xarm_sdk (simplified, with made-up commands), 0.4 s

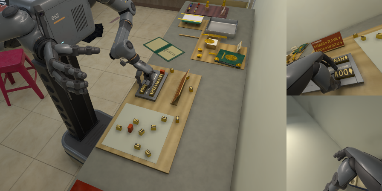R 514 -279 522, 89 43 -12, 44 -90 4, 96, tips 17 -13 122, 29 106 123, 6 107 125, -18 107 121. L 393 145 42, 8 -21 -97, -90 -44 2, 19, tips 16 -21 123, 25 -69 125, 6 -44 68, -13 -41 60. Camera 864 -556 849, -39 56 -73, 85 53 -5
right.set_servo_cartesian([514.2, -278.9, 522.1, 163.2, -82.5, 42.5])
right.set_gripper_position(850)
right.move_thumb(16.8, -12.7, 121.9)
right.move_index(29.1, 106.0, 123.5)
right.move_middle(5.6, 107.0, 124.6)
right.move_ring(-18.0, 106.8, 121.1)
left.set_servo_cartesian([392.9, 144.8, 42.3, 178.8, -12.8, -63.8])
left.set_gripper_position(166)
left.move_thumb(16.4, -20.9, 123.2)
left.move_index(25.5, -68.6, 125.3)
left.move_middle(5.6, -43.7, 68.1)
left.move_ring(-13.3, -41.3, 60.4)

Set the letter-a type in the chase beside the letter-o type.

right.set_servo_cartesian([514.4, -278.8, 522.1, 163.2, -82.5, 42.5])
left.set_servo_cartesian([399.1, 147.8, 67.3, 178.8, -12.8, -65.3])
left.set_gripper_position(151)
left.move_thumb(16.4, -23.6, 123.2)
left.move_index(25.5, -70.1, 125.3)
left.move_middle(5.6, -43.7, 71.1)
left.move_ring(-13.3, -40.3, 62.4)
